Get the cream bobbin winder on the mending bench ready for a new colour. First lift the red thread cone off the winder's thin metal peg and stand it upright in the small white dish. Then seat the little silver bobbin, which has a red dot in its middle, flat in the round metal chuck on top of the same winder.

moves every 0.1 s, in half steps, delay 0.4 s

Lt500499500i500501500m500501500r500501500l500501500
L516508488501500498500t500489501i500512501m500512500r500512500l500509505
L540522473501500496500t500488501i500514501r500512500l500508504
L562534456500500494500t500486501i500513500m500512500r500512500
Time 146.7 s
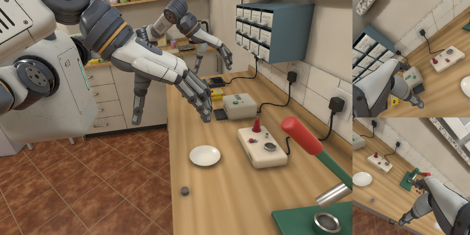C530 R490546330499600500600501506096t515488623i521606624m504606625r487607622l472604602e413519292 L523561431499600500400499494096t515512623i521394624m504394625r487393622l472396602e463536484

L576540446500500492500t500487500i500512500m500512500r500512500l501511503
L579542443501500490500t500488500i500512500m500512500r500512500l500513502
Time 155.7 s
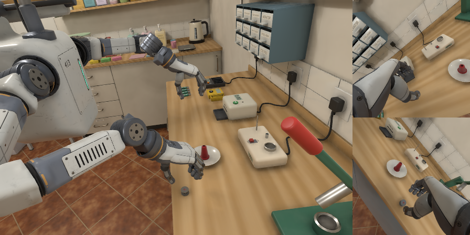C530 R488610356501600501590499544044t515518624i521576625m504576625r488577622l473579609e422551294 L502581432505600500400505493055t515488624i521418625m504418625r487417622l473416609e453543496

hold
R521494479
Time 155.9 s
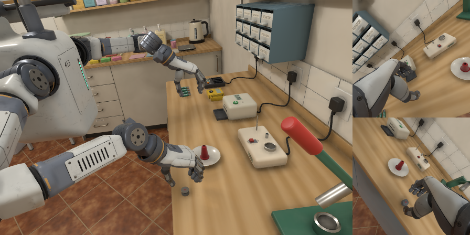C530 R488610356501600501590499545044t515518624i521576625m504576625r488577622l473579609e422551294 L502581433505600500400505494055t515488624i521418625m504418625r487417622l473416609e453543496

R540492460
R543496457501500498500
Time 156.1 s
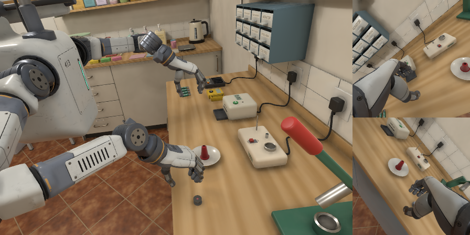C530 R488610356501600501590499544044t515518624i521576625m504576625r488577622l473579609e422551294 L502581433505600500400505494055t515488624i521418625m504418625r487417622l473416609e453543496

R536502465
R521504479
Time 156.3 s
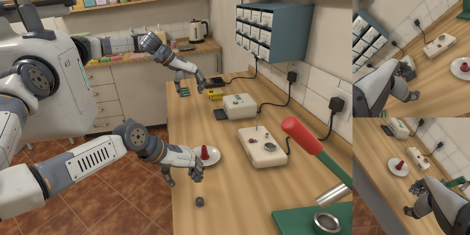C530 R489610355501600501590499545044t515518624i521576625m504576625r488577622l473579609e422550294 L502581432505600500400505494055t515488624i521418625m504418625r487417622l473416609e453543496

R507502492
hold
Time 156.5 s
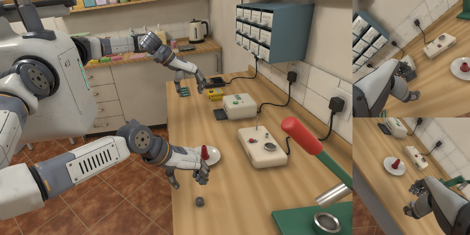C530 R494609350501600501590499544044t515518624i521576625m504576625r488577622l473579609e423550293 L502581432505600500400505493055t515488624i521418625m504418625r487417622l473416609e453543496

hold
R503520497
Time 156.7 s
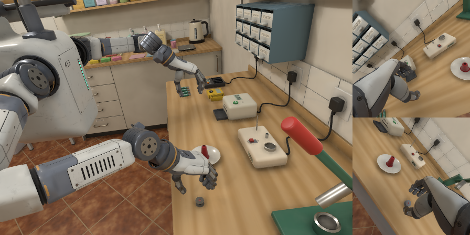C530 R497609348501600501590498544044t515518624i521576625m504576625r488577622l473579609e423550294 L502581432505600500400505493055t515488624i521418625m504418625r487417622l473416609e453543496

R504538493
R504542495
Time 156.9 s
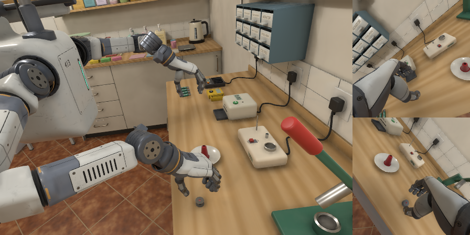C530 R498610347501600501590498544044t515518624i521576625m504576625r488577622l473579609e423550294 L502581432505600500400505493055t515488624i521418625m504418625r487417622l473416609e453543496

R501536496
R501528498498500499500
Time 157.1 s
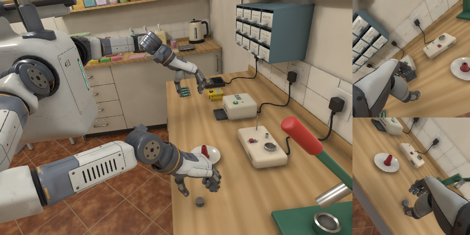C530 R497610347502600501590498544044t515518624i521576625m504576625r488577622l473579609e423550294 L502581432505600500400505493055t515488624i521418625m504418625r487417622l473416609e453543496

R500520500
hold
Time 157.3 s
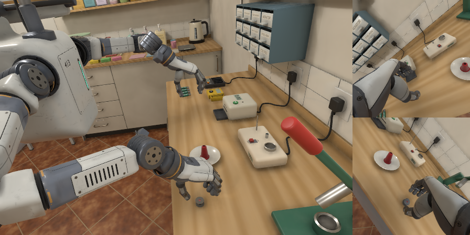C530 R498614346501600501590498544044t515518624i521576625m504576625r488577622l473579609e423552294 L502581432505600500400505493055t515488624i521418625m504418625r487417622l473416609e453543496

R500502500
hold
